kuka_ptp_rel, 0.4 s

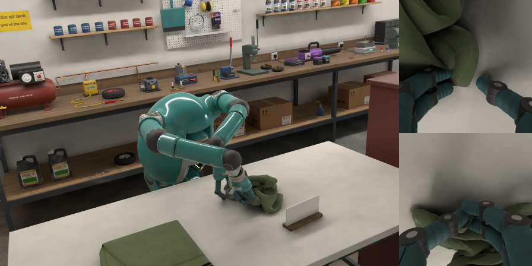R joints 113 60 -91 62 129 -76 -167, 622 -196 53, -10 41 -91, -99 -13 5, 0, tips 0 -4 143, 12 4 144, -12 7 146. L joints 131 3 -98 54 -71 83 -7, 481 -161 19, 3 15 -99, 15 -98 -15, 27, tips 0 22 144, 12 -22 146, -12 -22 147. Torso joints 388. Base. Camera 1454 -1132 781, -71 62 -33, 68 73 -8

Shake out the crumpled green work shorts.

L: PTP_REL {A1 -0.21, A2 2.54, A3 0.34, A4 3.98, A5 -0.34, A6 -2.23, A7 1.34}
L: GRIP(11.4)
L: SET_thumb({thumb_x 0.0, thumb_y -12.4, thumb_z -3.5})
L: SET_index({index_x 0.0, index_y 12.5, index_z -3.5})
L: SET_middle({middle_x 0.0, middle_y 11.4, middle_z -3.3})
